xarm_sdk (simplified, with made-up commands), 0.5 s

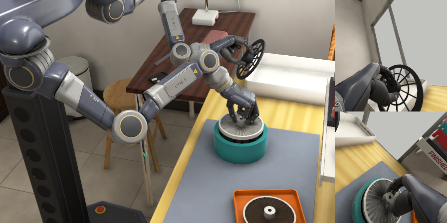R 571 116 128, 0 0 -100, 98 20 0, 22, tips 15 27 124, 24 63 125, 6 64 125, -10 43 56, -22 42 51. L 516 395 196, 78 24 -58, -34 -61 -72, 32, tips 15 -22 125, 24 -68 125, 6 -69 125, -10 -43 56, -22 -42 51. Base. Camera 818 -1031 972, -33 75 -57, 93 36 -6
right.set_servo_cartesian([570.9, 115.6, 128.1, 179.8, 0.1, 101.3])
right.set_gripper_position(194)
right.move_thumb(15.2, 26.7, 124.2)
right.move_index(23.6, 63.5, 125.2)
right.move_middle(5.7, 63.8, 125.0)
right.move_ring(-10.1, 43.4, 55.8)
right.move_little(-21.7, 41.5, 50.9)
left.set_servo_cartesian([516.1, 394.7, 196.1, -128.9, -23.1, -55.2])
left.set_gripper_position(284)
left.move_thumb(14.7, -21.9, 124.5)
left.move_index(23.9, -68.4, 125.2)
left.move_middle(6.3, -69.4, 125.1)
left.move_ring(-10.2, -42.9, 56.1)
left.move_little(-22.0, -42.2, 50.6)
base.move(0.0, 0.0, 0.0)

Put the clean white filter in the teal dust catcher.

right.set_servo_cartesian([570.4, 115.7, 96.5, 179.8, 0.1, 101.3])
right.set_gripper_position(54)
right.move_thumb(16.2, 49.9, 117.1)
right.move_index(21.7, 52.3, 122.2)
right.move_middle(5.8, 51.6, 120.1)
right.move_ring(-10.2, 43.7, 55.6)
right.move_little(-21.3, 41.6, 51.7)
left.set_servo_cartesian([516.0, 394.7, 196.3, -128.9, -23.1, -55.2])
left.set_gripper_position(153)
left.move_thumb(15.6, -38.7, 120.6)
left.move_index(22.4, -59.3, 122.9)
left.move_middle(6.3, -62.1, 122.8)
left.move_ring(-10.5, -42.3, 55.7)
left.move_little(-21.6, -42.2, 50.4)
base.move(-0.1, 0.0, 0.0)
